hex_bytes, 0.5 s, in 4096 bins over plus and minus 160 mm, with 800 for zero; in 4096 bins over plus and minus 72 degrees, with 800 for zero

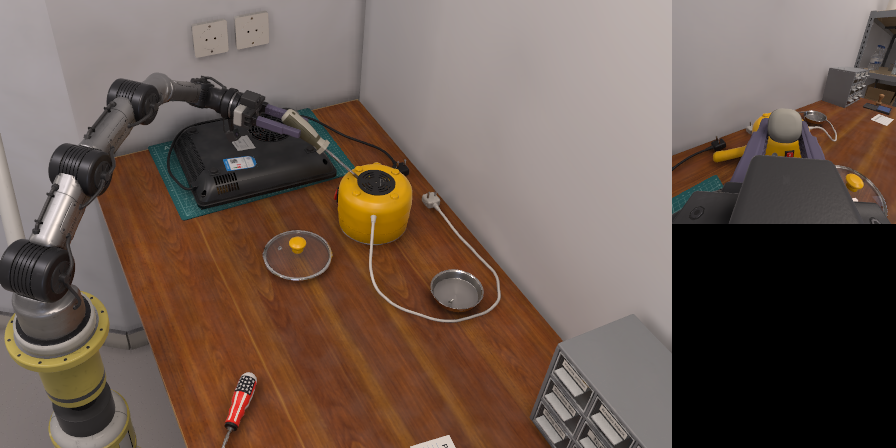R -48 970 1336, 93 10 -35, -35 1 -94, 33. Camera 1934, 2 69 73, 100 -3 0

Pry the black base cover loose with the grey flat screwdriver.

7818067E28048927F4FEA
